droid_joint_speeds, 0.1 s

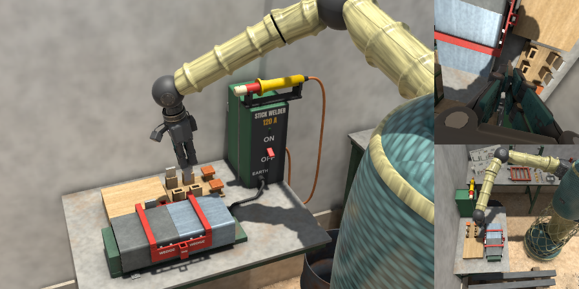R joints 105 30 49 84 -74 -69 -18, 832 -228 212, -8 -16 -98, 90 -44 0, 9. Torso joints 768. Base. Camera -63 582 1049, 58 -61 -55, -73 -69 -1

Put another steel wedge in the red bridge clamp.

[0.07, -0.18, 0.00, 0.36, -0.09, 0.11, 0.43, 1.00, 0.003, 0.000, 0.000, 0.00]
